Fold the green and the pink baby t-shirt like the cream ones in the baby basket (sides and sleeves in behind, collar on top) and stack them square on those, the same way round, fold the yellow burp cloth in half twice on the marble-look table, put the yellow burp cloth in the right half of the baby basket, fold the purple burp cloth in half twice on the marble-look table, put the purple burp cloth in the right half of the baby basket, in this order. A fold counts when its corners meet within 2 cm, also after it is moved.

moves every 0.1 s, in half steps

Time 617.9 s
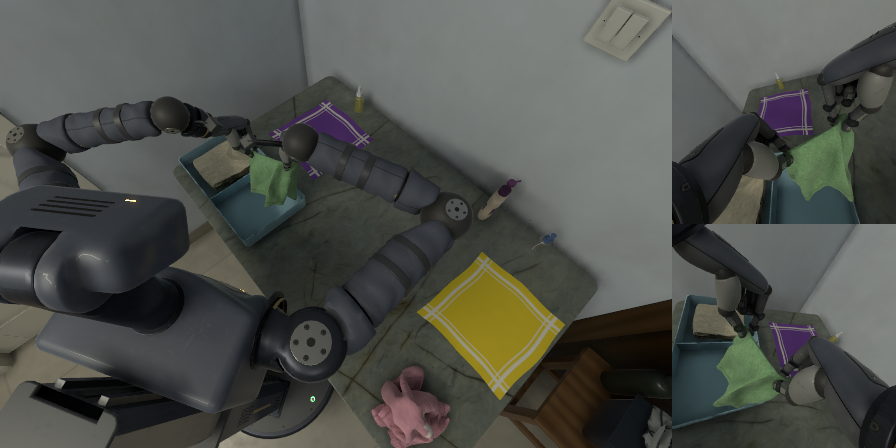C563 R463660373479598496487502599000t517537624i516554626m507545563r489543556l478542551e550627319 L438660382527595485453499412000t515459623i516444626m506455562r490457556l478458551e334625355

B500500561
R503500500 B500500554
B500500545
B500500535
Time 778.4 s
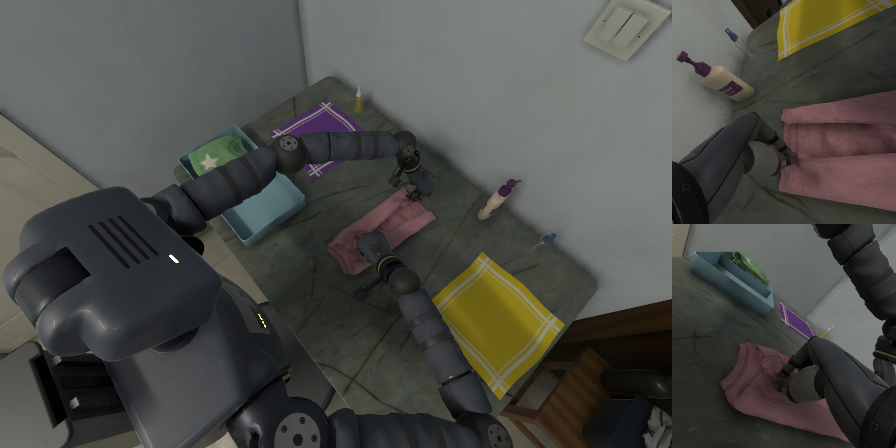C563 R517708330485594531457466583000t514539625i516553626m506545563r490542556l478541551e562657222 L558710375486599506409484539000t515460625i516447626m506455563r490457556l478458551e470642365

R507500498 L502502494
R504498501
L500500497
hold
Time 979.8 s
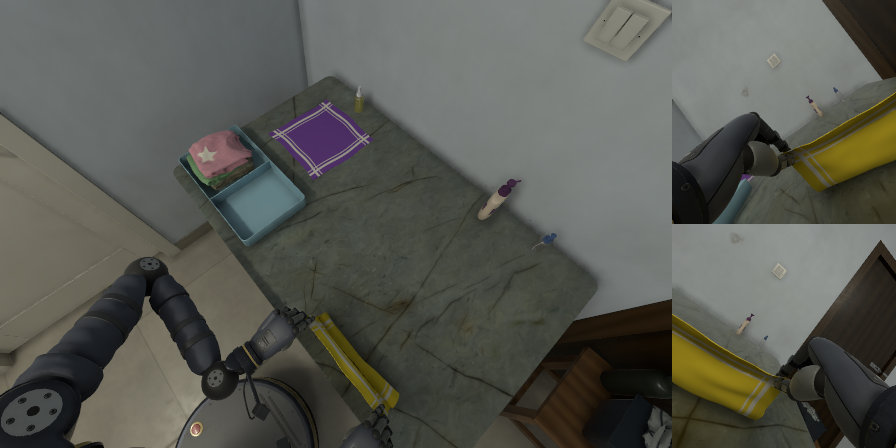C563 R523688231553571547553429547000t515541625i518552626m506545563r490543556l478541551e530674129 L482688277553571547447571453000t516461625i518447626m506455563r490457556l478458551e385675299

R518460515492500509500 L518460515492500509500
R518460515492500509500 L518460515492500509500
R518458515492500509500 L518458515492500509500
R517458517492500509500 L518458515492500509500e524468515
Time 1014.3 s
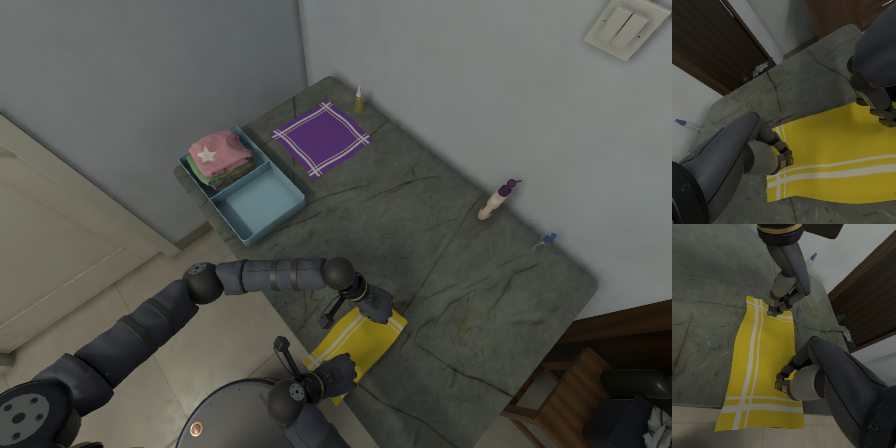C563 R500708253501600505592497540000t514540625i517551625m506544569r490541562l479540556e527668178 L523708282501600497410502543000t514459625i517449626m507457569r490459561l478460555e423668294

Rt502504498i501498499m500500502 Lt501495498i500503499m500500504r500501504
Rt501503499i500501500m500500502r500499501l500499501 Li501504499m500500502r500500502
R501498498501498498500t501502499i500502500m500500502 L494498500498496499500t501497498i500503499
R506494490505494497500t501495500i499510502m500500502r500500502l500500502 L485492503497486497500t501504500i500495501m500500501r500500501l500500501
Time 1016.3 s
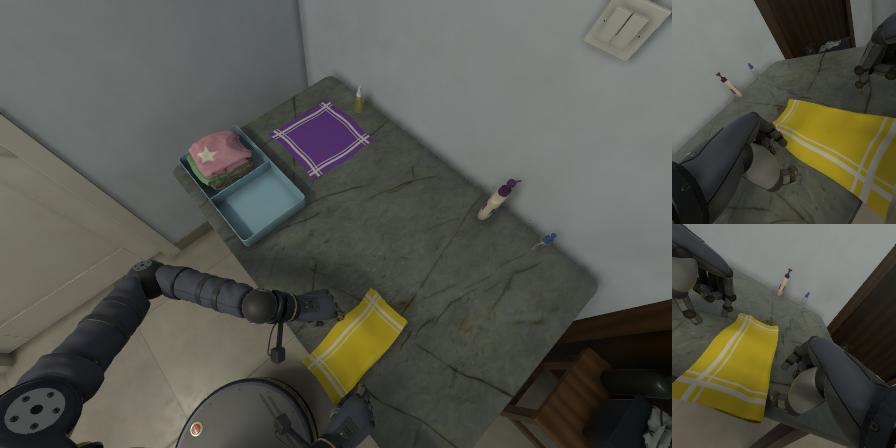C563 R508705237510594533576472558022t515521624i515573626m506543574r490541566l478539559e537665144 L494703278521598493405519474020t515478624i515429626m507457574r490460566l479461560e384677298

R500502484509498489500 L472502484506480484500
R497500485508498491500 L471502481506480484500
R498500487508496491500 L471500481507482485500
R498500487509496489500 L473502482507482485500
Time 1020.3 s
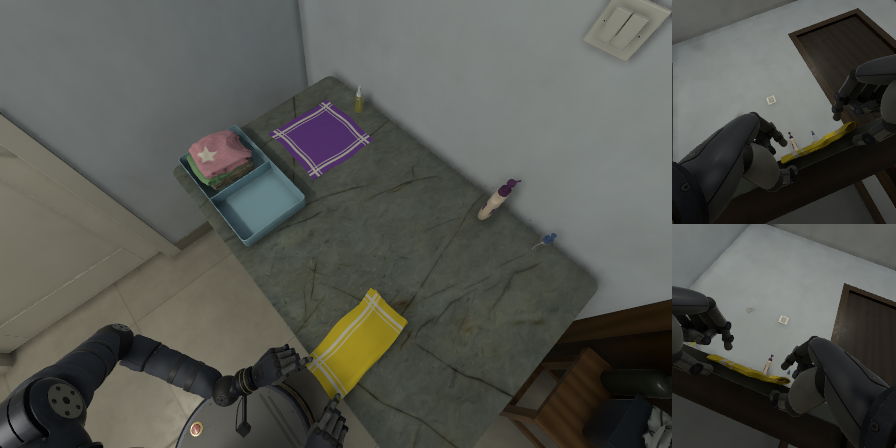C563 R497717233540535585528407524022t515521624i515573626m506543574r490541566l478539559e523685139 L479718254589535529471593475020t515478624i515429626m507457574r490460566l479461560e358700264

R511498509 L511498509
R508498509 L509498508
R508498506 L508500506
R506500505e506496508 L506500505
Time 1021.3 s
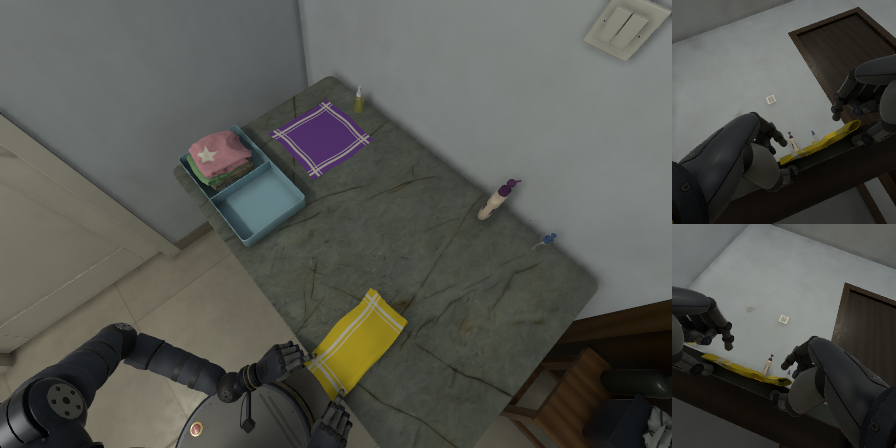C563 R500716235540535585528407524022t515521624i515573626m506543574r490541566l478539559e525684141 L481717256589535529471593475020t515478624i515429626m507457574r490460566l479461560e360700264

R498500499t500504500i500495500 L498498499t500496501i500506500
R497500497i500495500 L497498497t500496500i500506499
Rt500503501i500495500 Lt500494500i500507500
R498500499t500503500i500495500 L498498499t500495500
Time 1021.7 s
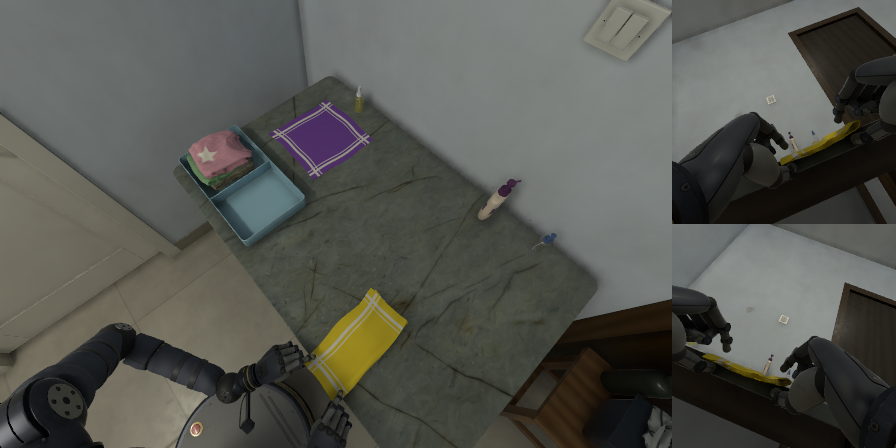C563 R499716235540535585528407524016t515525624i515567626m506543574r490541566l478539559e525684141 L481717256589535529471593475012t515473624i515436625m507457574r490460566l479461560e359700264

R498500499t500504500i500495500 L498498499t500495500i500505500
Rt500505500i500495500 L498498499t500495500i501506500
R498500499i500495500 L498498499t500495500i501506500
R498500499t500504500i501495500 L498498499t500495500i501506500
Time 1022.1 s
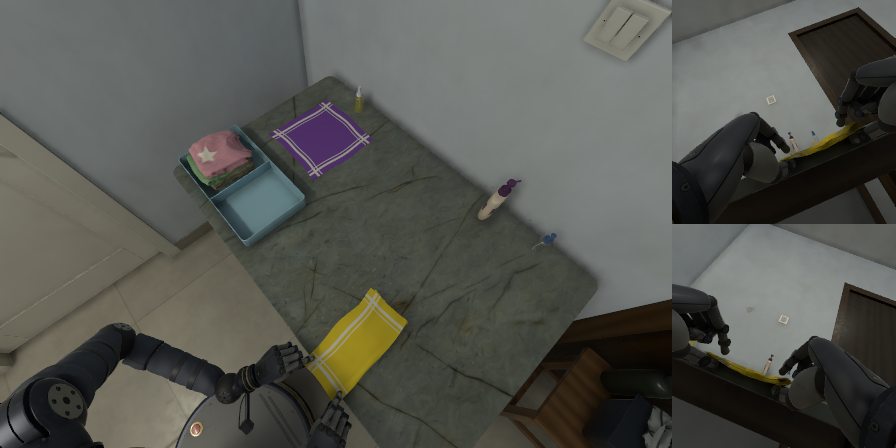C563 R499716234540535585528407524008t515530624i515561626m506543574r490541566l478539559e524684140 L480717256589535529471593475002t515467625i516443626m507457574r490460566l479461560e359700264

R498500499t500505500i501494500 Lt500495500i501506500
Rt500505500i501494500 L498500499t500495500i501506499
Rt500505500i500494500 Lt500495500i501506499
Rt500505500i501493499 Lt500494499i501506498
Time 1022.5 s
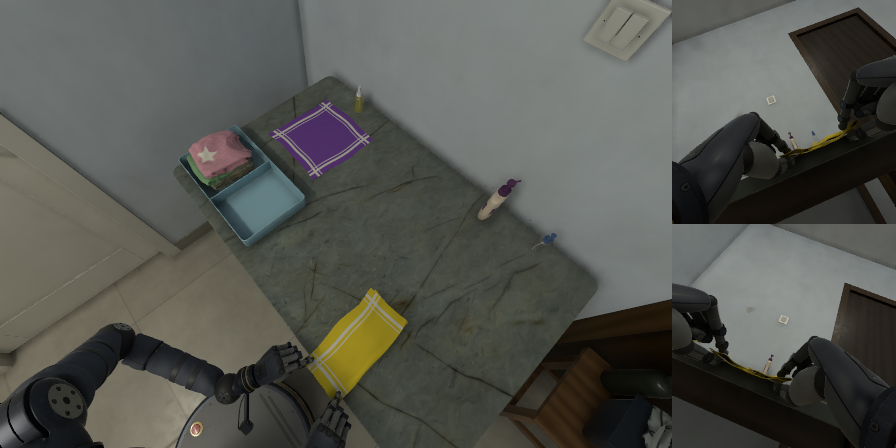C563 R499716234540535585528407524000t515535624i516555626m506543574r490541566l478539559e524684140 L480717255589535529471593475000t515463625i517447626m507457574r490460566l479461560e359700264

Rt500505500i501493498 Lt500492499
Rt500505500i501494498 Lt500493498
Rt500507499 Lt501485495i502512496m500500498r500500498l500500498
Rt500506498 Lt502479492i503518492m500500497r500500497
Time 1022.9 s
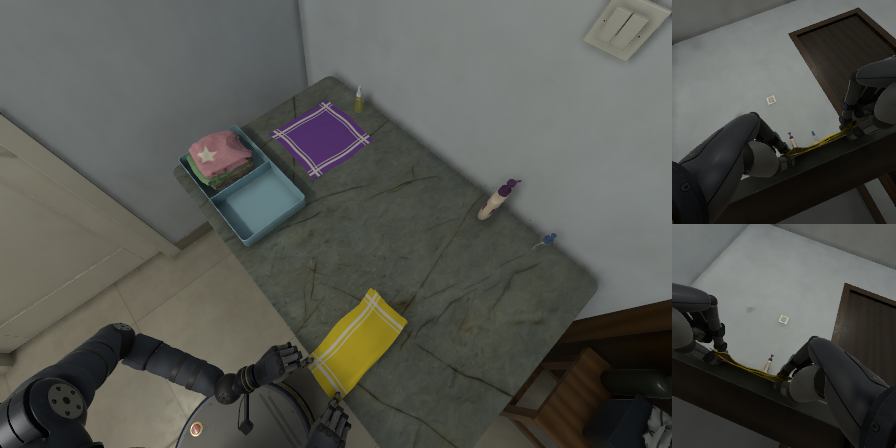C563 R499716234540535585528407524000t515537626i516553626m506543574r490541566l478539559e524684140 L480717255589535529471593475000t515463626i517448626m507457573r490460566l479461560e359700264

Rt501513496i502488496m500500498r500500498l501500499 Lt502477491i503520491m500500497l501500497
Rt502519493i503482493m500500497r500500497l501500497 Lm500500497r500500497
Rt502521492i504480492m500500497 Li504521491m500500497r500500497l501499497
Rm500500497r500500497l501500497 Lm500500497r500500497
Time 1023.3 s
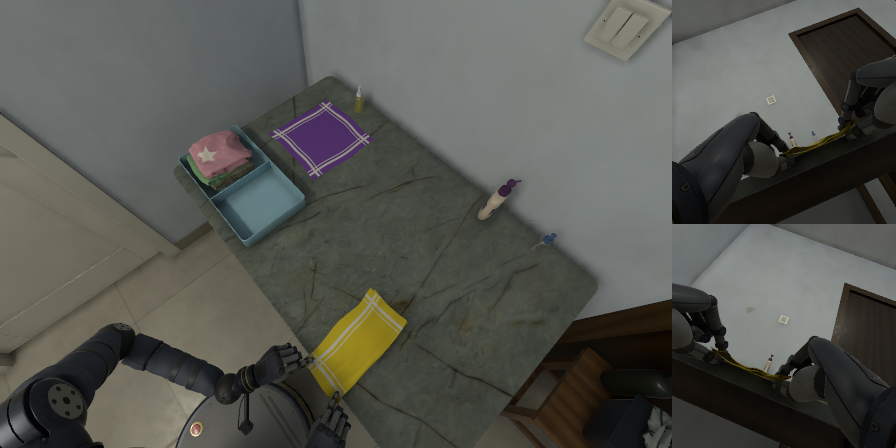C563 R499716234540535585528407524000t516537625i519552626m506543571r490541563l479539557e524684140 L480717255589535529471593475000t515461625i516447626m507457569r490460562l479460556e359700264

Rm500500497r500500497 Lm500500497r500500497l500500498
Rm500500497l500500498 Lm500500497r500500497l500500498
Rm500500497r500500497l500500498 Lm500500497l500500498
R500498500499500502500m500500497l500500498 Lm500500497r500499498l500499498
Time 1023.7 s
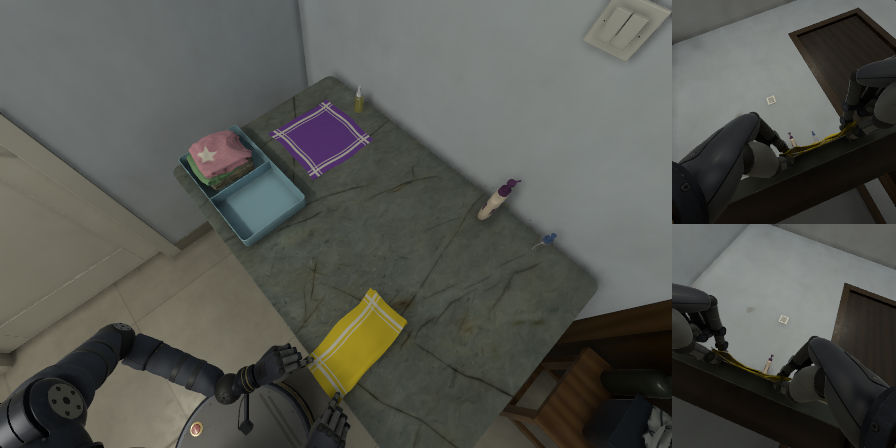C563 R499716234540535585528407524000t515537625i516552626m506544568r490540560l479539554e524684140 L480717255589535529471593475000t515461625i516447626m507456565r491460558l479460553e359700264

R500496500m500500497r500501497l500501498 L500496500m500499498l500499498
R500494500497500503500m500500497l500501498 L502492501499500502500m500499498r499499499
R500488503496500505500 L500488503496500505500m500499499r499499499l500499499
R502484504495500506500m500501498r499501499l500501499 L502484504493500505500
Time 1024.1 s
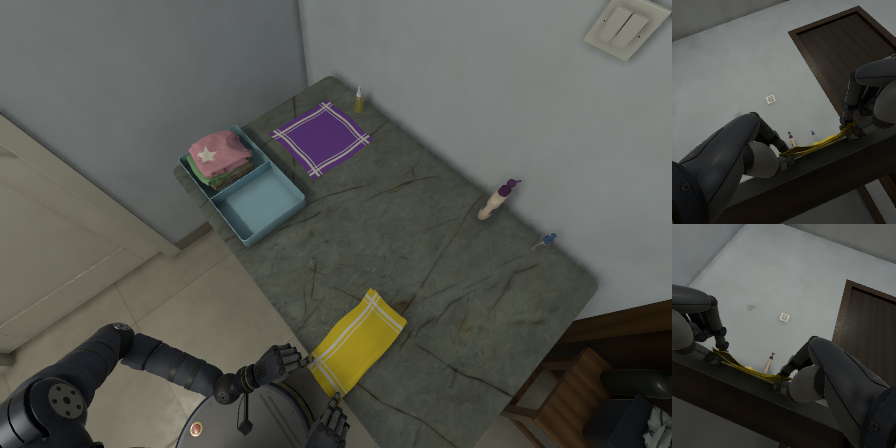C563 R499715234539537584531408526000t515537625i516552626m506544564r490541557l479540552e525683140 L480715256588537528470592474000t515462625i516447626m507455563r490459557l478459551e358700264

R505482504494500508500 L505482504492500506500r500499499
R505480504492500509500m500501499l500501499 L505478504492500509500r500499499
R503478505492500509500r500501499 L505478504492500509500t502484495i503516494
R503478505492500509500 L503478505492500509500t501488496i502512496
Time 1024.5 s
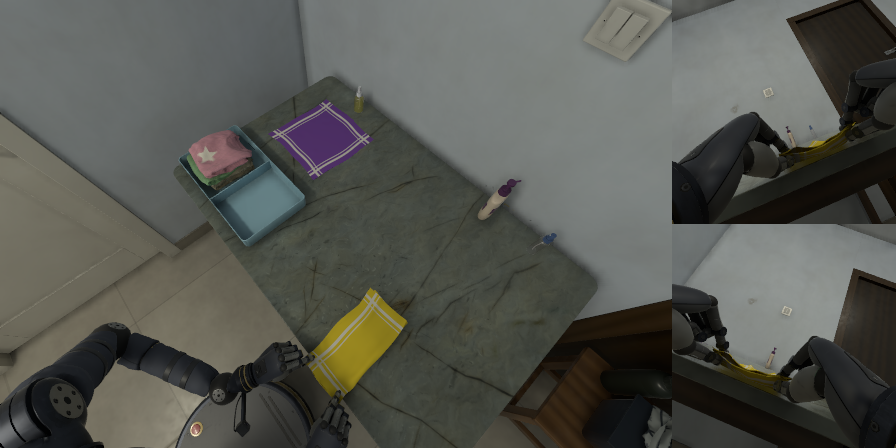C563 R499711235537545582536412531000t515537625i516552626m506545563r490542557l478542551e527680138 L481711256586544526464588469000t515462625i517447626m507455563r490458556l478458551e356699264

R506480505492500509500r500501499 L503480505492500509500
R506480505492500509500 L506480505492500509500
R506480505492500509500e513480500 L506480505492500509500
R506480505492500509500 L506480505494500508500m500500501
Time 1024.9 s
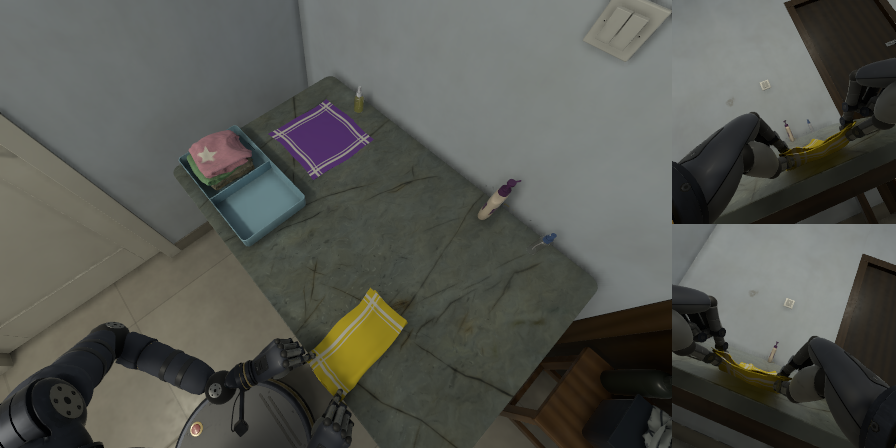C563 R500707236533552579543417537000t515537625i516552626m506545563r490543556l478542551e530676137 L482707257583552523458583463000t515462625i516447626m507455563r490457556l478458551e356699265

R508480506492500509500 L508480506492500509500
R508480506492500509500 L508480506491500508500
R509480508492500509500 L509480508491500508500t501487496r500500501
R508482506492500509500 L509482508492500509500
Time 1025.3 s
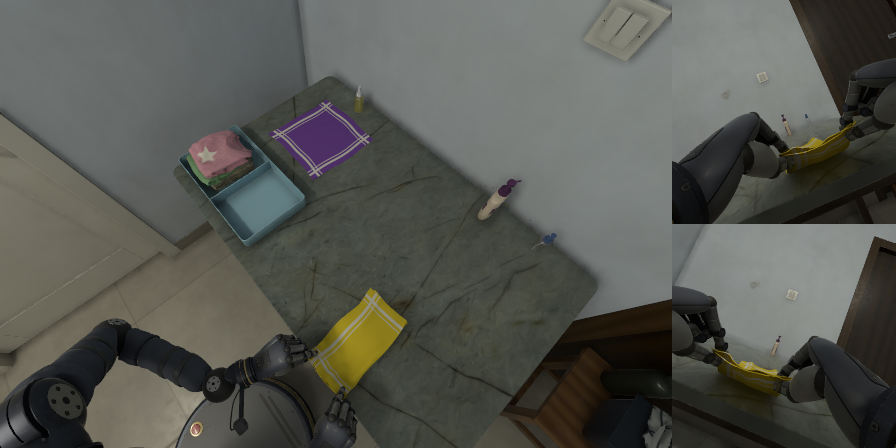C563 R502703238529559575548423542000t515537625i516552626m506545563r490543556l478542551e532673137 L484703259579558519453578458000t515463625i516447626m507455564r490457556l478458551e358698267

R508484506494500508500 L509482508494500508500
R508486506494500508500 L506486505494500508500
R506488505495500506500 L505490504495500506500
R503492503 L503492503497500503500
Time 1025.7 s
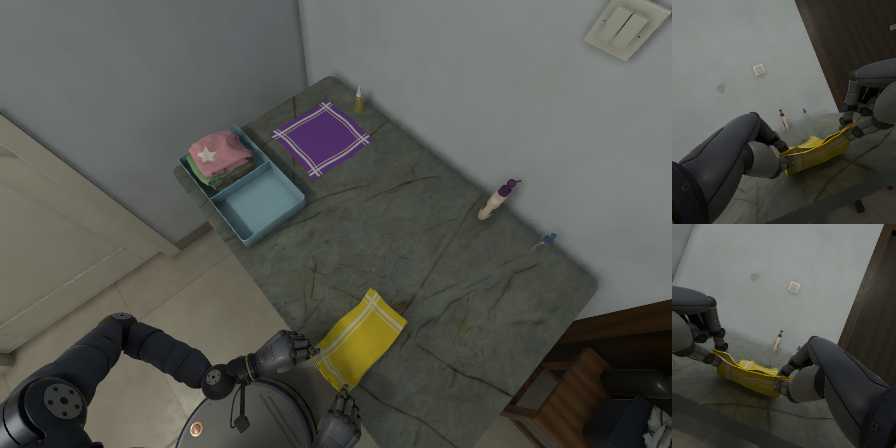C563 R503700239526564572553428545000t515537625i516552626m506545563r490543556l478542551e534670137 L485700260576563516449573455000t515463625i516447626m507455564r490458557l478458551e361697270

R502496501
hold
R500500500
hold
R500500500499500502500 L502500501499500502500
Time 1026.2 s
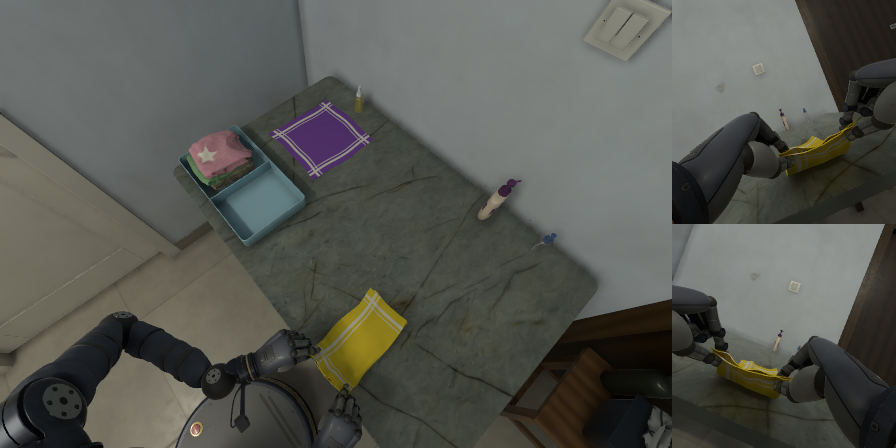C563 R504699239525564572553428545000t515537625i516552626m506545563r490543556l478542551e534670137 L485700260575564516448572454000t515463625i516447626m507455564r490458557l478458551e361697271

R502498501497500503500 L503496503497500503500
R505494504496500505500 L505494504496500505500
R509490508492500506500 L506490508495500506500
R511486512491498508500e514474509 L509486511492500509500
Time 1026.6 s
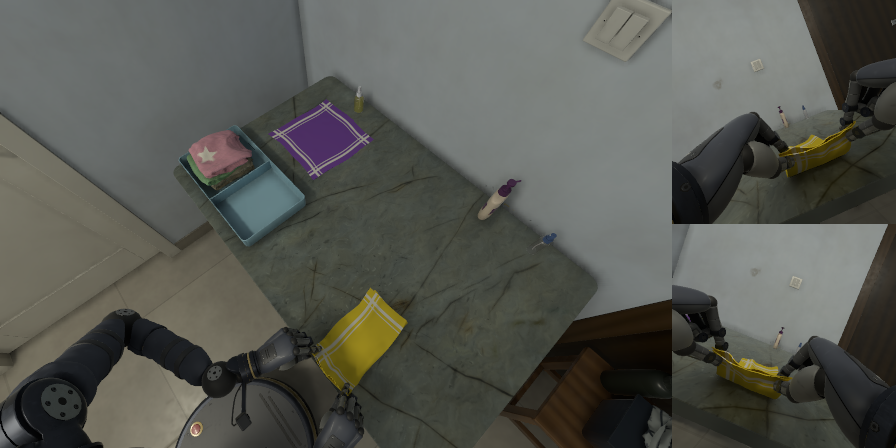C563 R505698240523568570555432548000t515537625i516552626m506545563r490543556l478542551e535668137 L486698261573567514446569452000t515463625i516448626m507455564r490458557l478458551e363697273

R512486513490498512500 L512484513490500512500
R517484514488500514500 L516484516488498514500
R516484516488500514500 L516484516487498515500
R516484516487498512500 L515484513487500515500
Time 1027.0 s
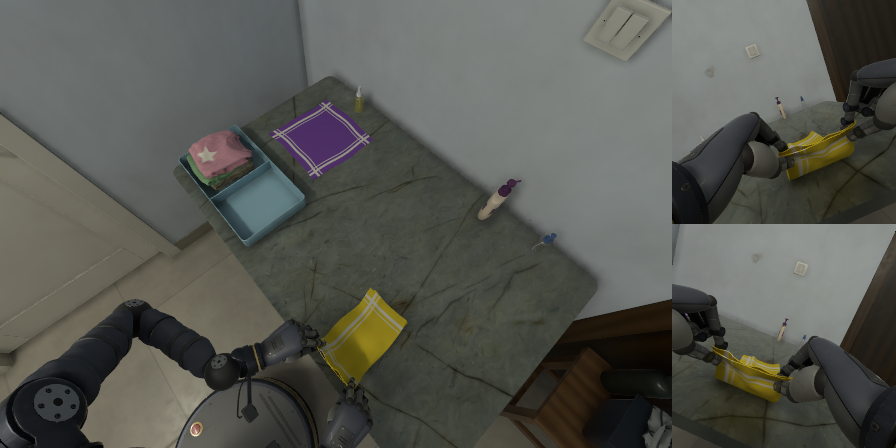C563 R508695243516575564561442554000t515537625i516552626m506545563r490543556l478542551e538662139 L489695264566575508440559446000t515463625i516448626m507455564r490458557l478458551e371695279

R516484516487498512500 L517484514488500514500
R516486516488500514500 L516486516488500514500
R518490515488500514500 L516488516487500515500
R517490517487498512500 L517488517487500515500
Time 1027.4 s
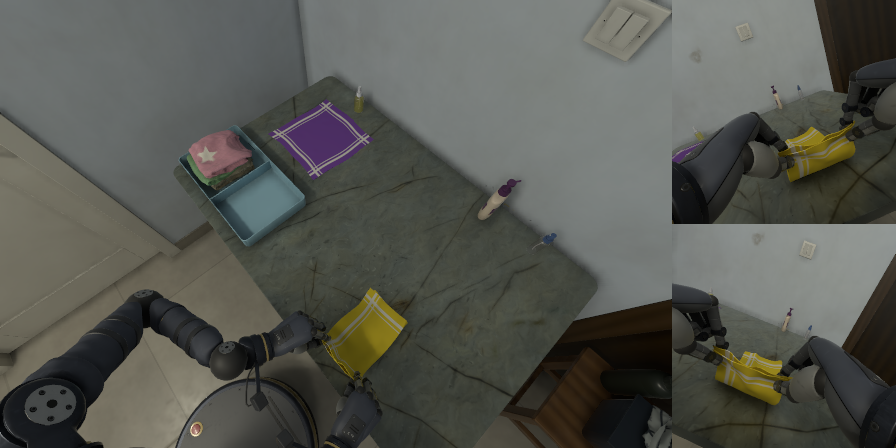C563 R511693246507582557566454559000t515537625i516552626m506545563r490543556l478542551e540656140 L492693267557582501434546441000t515463625i516448626m507455564r490458557l478458551e379692284

R520490517487500512500e511466512 L517490517488500514500
R519490518488500514500e510466513 L517492517488498511500
R519492518488500514500 L519492518488498511500
R517492517490498512500 L519492518488500514500
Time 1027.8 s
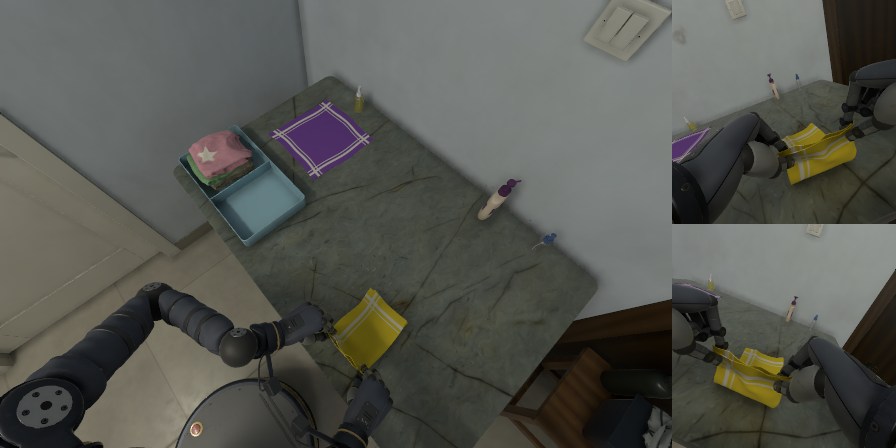C563 R515691250498587549570466563000t515537625i516552626m506545563r490543556l478542551e542649143 L496691271549587493430534437000t515463625i516448626m507455564r490458557l478458551e386689288

R519494518488498511500 L519492518488500514500
R520492520487500512500 L519492518490498512500
R520492520488500514500 L519494518490498512500
R519494518490498512500 L519496518488500514500
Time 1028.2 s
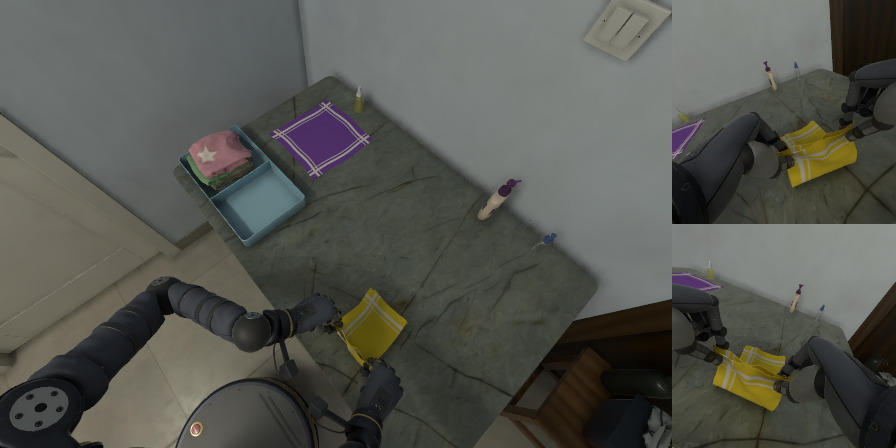C563 R519690254489591540572479566000t515537625i516552626m506545563r490543556l478542551e543644146 L500690275540591486428521434000t515463625i516448626m507455564r490458557l478458551e393685291

R519496518488498511500 L519496518488500514500
R520496520487500512500e502474520 L519496518488498511500e529480512
R520498520490500512500e502476520 L519498518488498511500
R519500518491500511500 L519500518490500512500
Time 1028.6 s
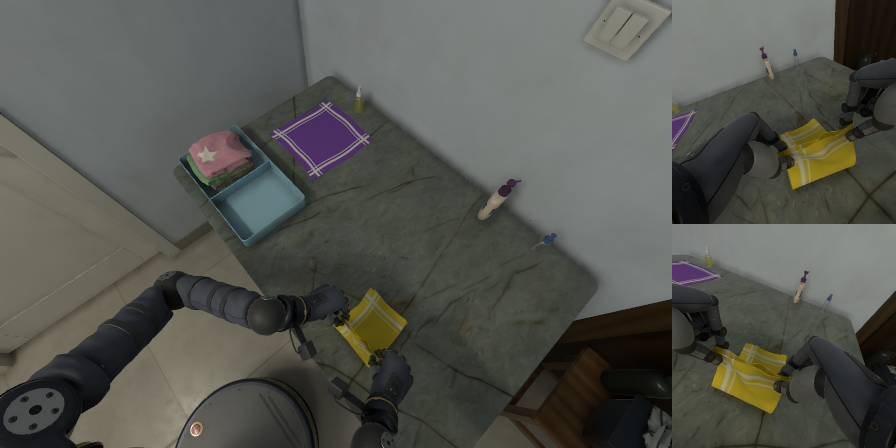C563 R523689258480593532573492568000t515537625i516552626m506545563r490543556l478542551e543639150 L504689278531592478427508432000t515463625i516448626m507455564r490458557l478458551e400681293

R519502518491500511500 L519502518491500511500
R520504517489500509500 L519504518491498511500
R519504518489498509500 L519504518491498511500
R519506518491498511500 L519504518489500509500
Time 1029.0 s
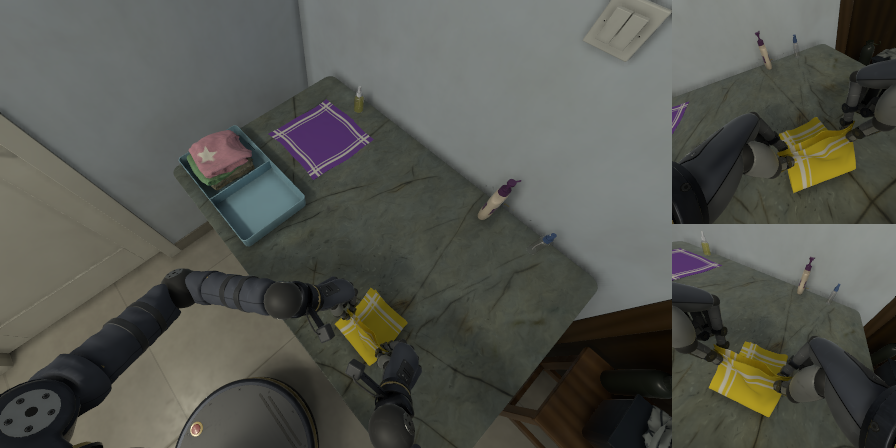C563 R527690262473593525572503569000t515537625i516552626m506545563r490543556l478542551e543637155 L508690282523593471427497431000t515463625i516448626m507455564r490458557l478458551e406679294

R520508520491500511500 L519506518489500509500
R519508518489500509500 L517508517491498511500
R519508518489500509500e495492530 L517508517492498509500
R517508517491500511500e495494527 L517510517492498509500
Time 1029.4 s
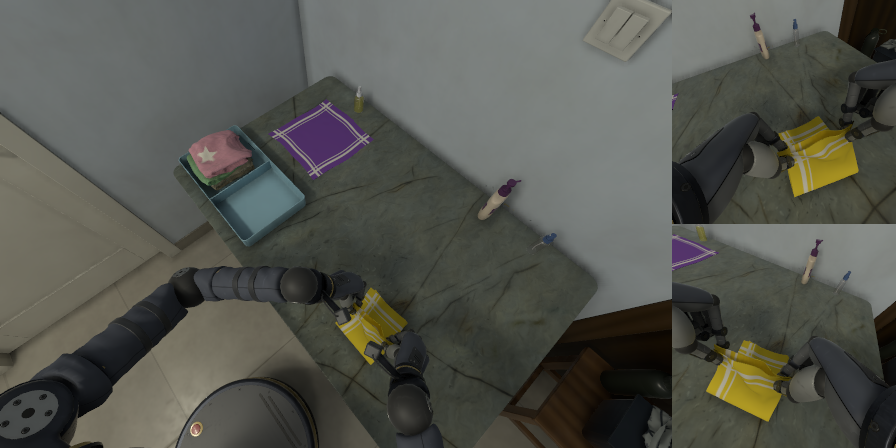C563 R531692266465592518571514568000t515537625i516552626m506545563r490543556l478542551e542636160 L511692286516592464428486432000t515463625i516448626m507455564r490458557l478458551e412677294

R517510517491500511500e495498525 L517510517491498511500
R518510515489500509500 L516510516489500509500
R516510516491498508500 L516510516491500508500
R516512516492498509500 L514512514492498509500
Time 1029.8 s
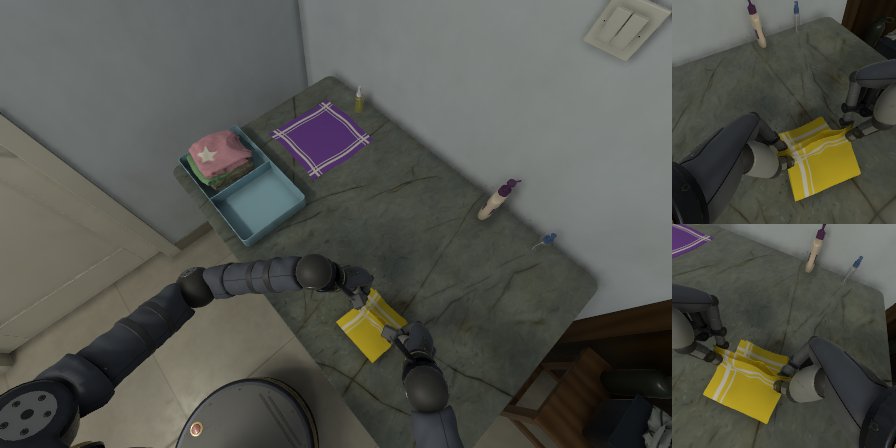C563 R534694269458590511569525568000t515537625i516552626m506545563r490543556l478542551e541636166 L515694289510590457430476433000t515463625i516448626m507455564r490458557l478458551e417674293

R516516516492500509500 L514514514492498509500
R514516514491500508500 L514516514492500509500
R514518514491500508500 L514518514491500508500
R514518514492500509500 L512518513491498508500
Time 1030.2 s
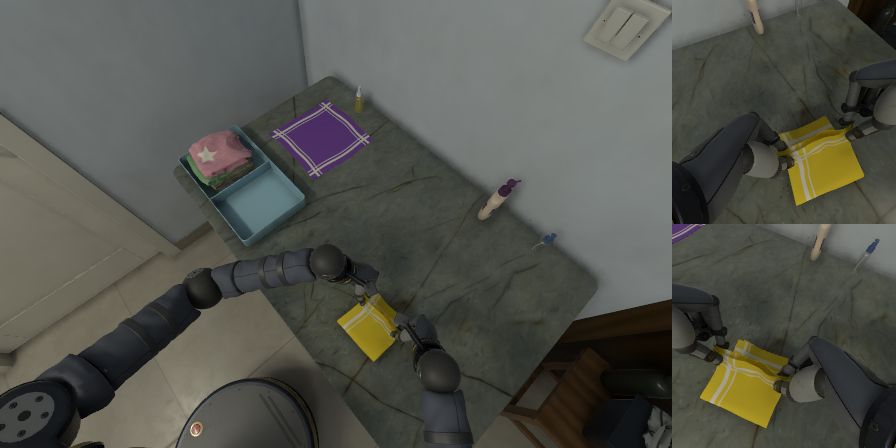C563 R537698272452587504567534566000t515537625i516552626m506545563r490543556l478542551e539639173 L518698292504587451432466434000t515463625i516448626m507455564r490458557l478458551e422672292

R514520514492500509500 L512518513492498509500
R512520513492500506500 L514520512492500509500
R511520512492498506500 L511520512494500508500
R511520512491498508500 L509520511494498508500
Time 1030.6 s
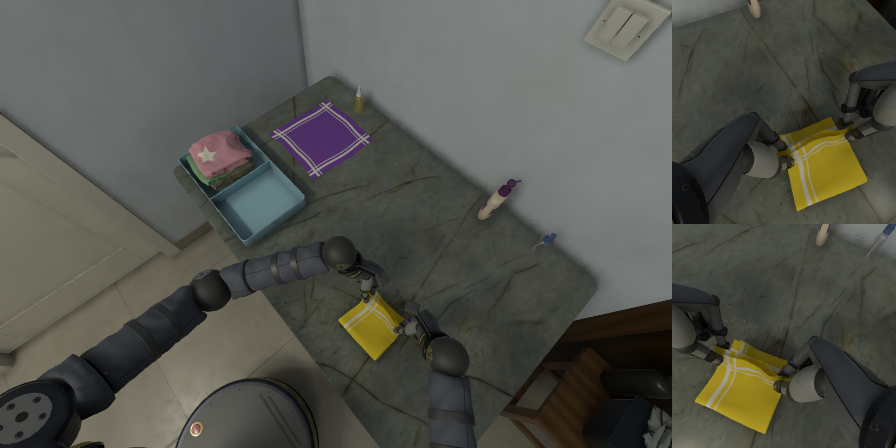C563 R540702275446584499564542564000t515537625i516552626m506545563r490543556l478542551e535642181 L520702295498584446436458436000t515463625i516448626m507455564r490458557l478458551e428670290

R511520512494500508500 L509520511494498508500
R509520511495500506500 L511520509492500506500
R511522509493500505500 L511522509493500505500
R509522508492500506500 L508520509495500506500
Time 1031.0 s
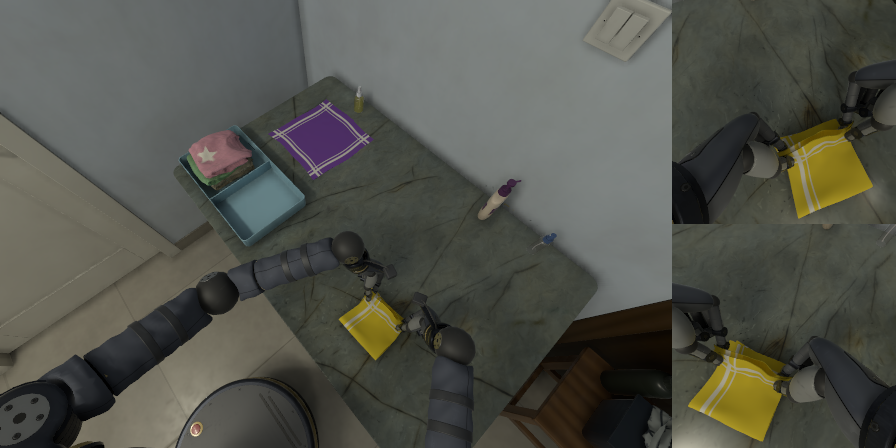C563 R542707277441581494561549562000t515537625i516552626m506545563r490543556l478542551e530645189 L523707297494581441438451439000t515463625i516448626m507455564r490458557l478458551e433667288

R506520508493500505500 L506520508495500506500
R505518507496500505500 L506518505496498505500
R505514504496500505500 L505512504497498503500
R503508503 L503508503497500503500
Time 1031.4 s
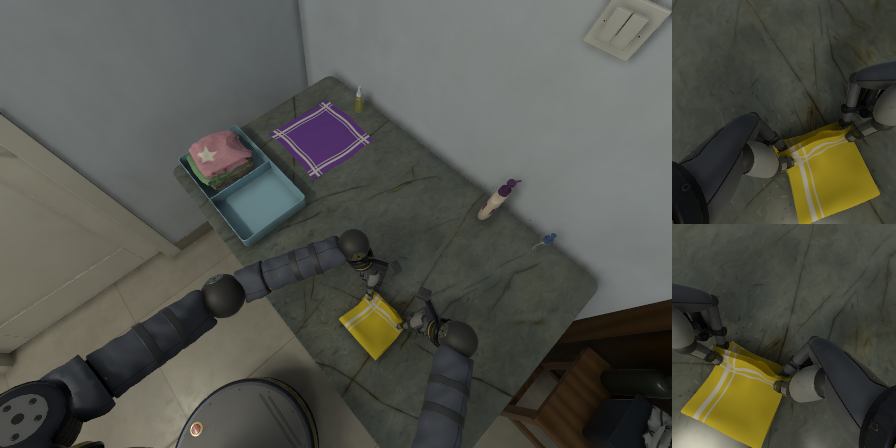C563 R543711278438578491559554560000t515537625i516552626m506545563r490543556l478542551e524647197 L524710298492578438441446440000t515463625i516448626m507455564r490458557l478458551e437665286

hold
hold
R500500500
hold
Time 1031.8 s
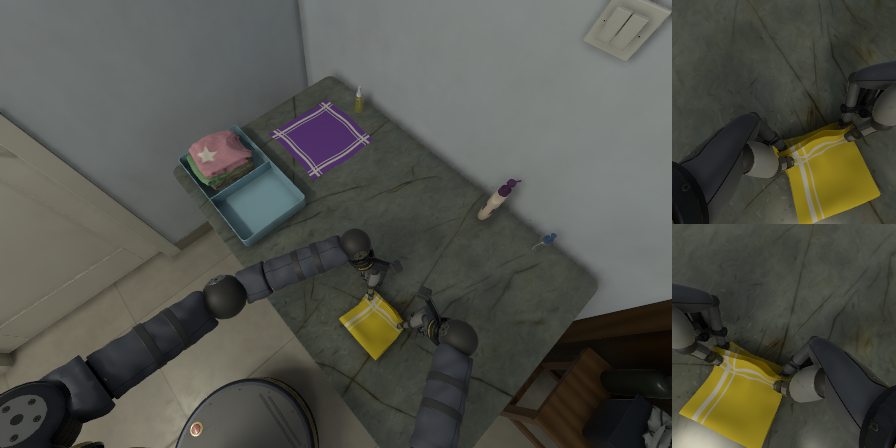C563 R543711279438578491559554560000t515537625i516552626m506545563r490543556l478542551e523647198 L524711298491578438441445441000t515463625i516448626m507455564r490458557l478458551e438664285

R500500500
Li502511496
Rt502513495i502490496m500500502r500499502l500499501 Lt501494498i501504499m500501502r500501502l500501501
R500498500t501497498i500506499m500500506r500498506l501498506 L500498500t500506499i499491500m500501507r500503504l501502505
R500496500t500486499i498518500m500497509l501498505 Lt500514499i498483500m500501509r500501505l500501505
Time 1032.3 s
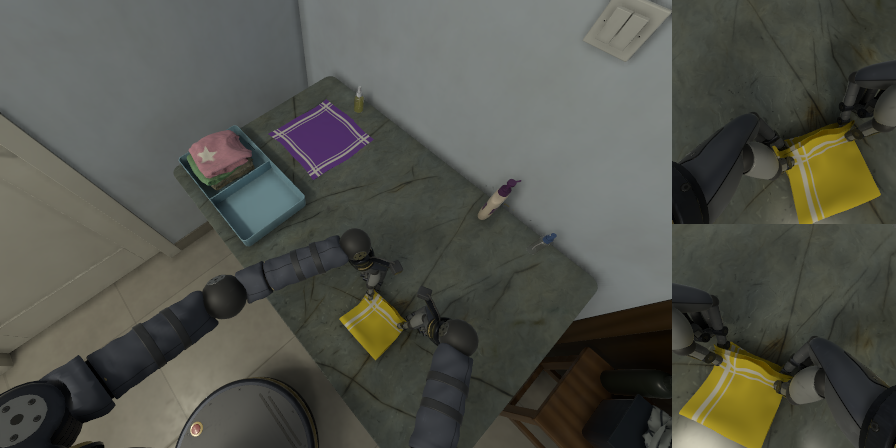C563 R543711279438578490559554559000t515537624i517554625m506544567r490541560l478540554e523647198 L524711298491578438441445441000t515464625i516445626m507457568r490460560l479460554e438664285

R500496500t500484500i498519500m500499508 L500496500t500516499i498481499m500501507r500501504l500501504
R500496500m500499504r500500502l500500502 L500496500t500511500i499488499m500500504
R500496500t500495500i500505500m500500502r500500502l500500502 L500496500t500504500r500500502l500500502
R500496500m500500502r500500502 L500496500r500500502
